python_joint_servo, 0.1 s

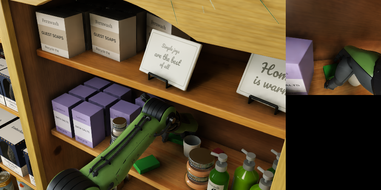R joints 95 10 15 -64 31, 819 -268 21, 27 28 -92, 82 -56 7, 50, tips 15 3 125, 15 90 126, 6 44 75, -10 40 66. Torso joints 862. Camera 97 -580 617, 74 45 -50, 52 -85 0
arm.servo_j([1.659, 0.171, 0.263, -1.116, 0.542])
arm.gripper.move(0.050)
arm.move_thumb(0.015, 0.003, 0.125)
arm.move_index(0.015, 0.090, 0.126)
arm.move_middle(0.006, 0.044, 0.075)
arm.move_ring(-0.010, 0.040, 0.066)
torso.move(0.862)

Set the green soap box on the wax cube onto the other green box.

arm.servo_j([1.645, 0.173, 0.276, -1.117, 0.542])
arm.move_index(0.015, 0.091, 0.126)
arm.move_ring(-0.010, 0.041, 0.067)
